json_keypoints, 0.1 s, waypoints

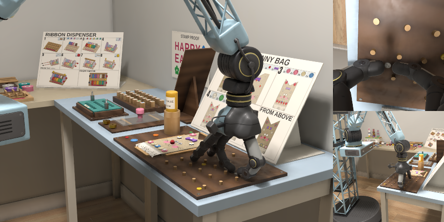R 588 -369 3, 0 -1 -100, 7 100 -1, 12, tips 0 -19 158, 30 124 157, 0 16 160, -30 125 157. Base. Camera -202 -1001 426, 64 72 -26, 75 -66 0
{"arm": {"points": [587.8, -368.1, 123.2, 587.1, -385.0, 3.3, 589.5, -352.9, 3.1], "thumb": [0.0, -19.2, 157.6], "index": [30.3, 124.5, 157.2], "middle": [0.0, 16.3, 159.7], "ring": [-30.3, 124.7, 156.8]}, "base": [0.0, 0.0, 0.000]}

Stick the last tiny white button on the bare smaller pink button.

{"arm": {"points": [587.6, -368.0, 122.2, 587.2, -380.4, 2.3, 588.9, -357.4, 2.1], "thumb": [0.0, -14.1, 157.6], "index": [30.3, 124.5, 157.5], "middle": [0.0, 12.2, 159.6], "ring": [-30.3, 124.8, 156.7]}, "base": [-0.6, 0.0, 0.000]}
